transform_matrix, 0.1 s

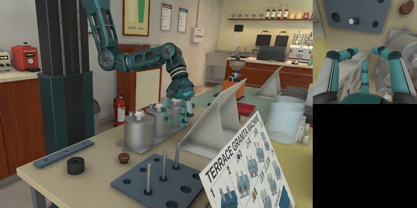R 501 28 956, -1 1 -100, -93 36 1, 39, tips 0 -28 153, 24 14 153, -24 14 153. Base. Camera 859 -640 1246, -54 79 -29, 82 58 5
matrix: -0.361 -0.933 -0.009 0.501 -0.933 0.361 0.006 0.028 -0.003 0.010 -1.000 0.956; gripper: 0.039; thumb: 0.000 -0.028 0.153; index: 0.024 0.014 0.153; middle: -0.024 0.014 0.153
base: 0.000 0.000 0.000

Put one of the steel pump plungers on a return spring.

matrix: -0.370 -0.929 -0.002 0.528 -0.929 0.370 0.001 -0.015 0.000 0.002 -1.000 0.949
